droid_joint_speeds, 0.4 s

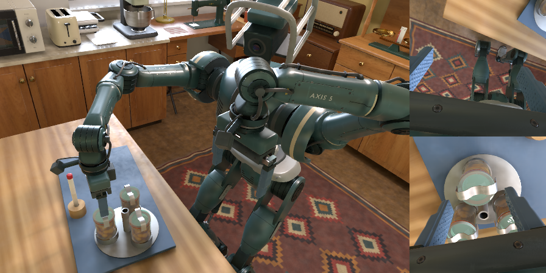R joints 101 13 -102 63 -76 86 65, 565 -64 159, 0 1 -100, -28 -96 -1, 69. L joints -24 139 50 96 135 -97 40, 398 242 385, 0 0 -100, 0 -100 0, 110. Torso joints 340. Base. Camera 798 526 818, -58 -57 -58, -73 68 7

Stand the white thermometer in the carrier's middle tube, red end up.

[0.15, 0.29, 0.05, 0.00, 0.03, 0.19, -0.29, 0.58, 0.00, 0.00, 0.00, 0.00, 0.00, 0.00, 0.00, 0.00, 0.000, 0.000, 0.000, 0.000]
